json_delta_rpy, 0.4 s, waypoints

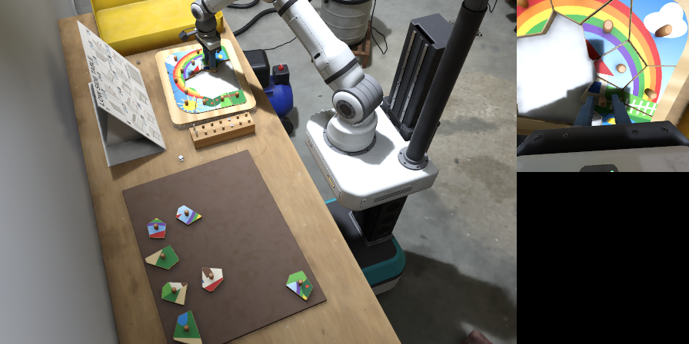R 356 -546 906, 0 0 -100, 23 -97 0, 30. Base. Camera 652 827 2078, -20 -56 -80, -94 34 -1

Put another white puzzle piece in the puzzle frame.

{"arm": {"position": {"x": 9.3, "y": 8.7, "z": 22.4}, "rotation": {"roll": 0.0, "pitch": 0.0, "yaw": -1.8}}}
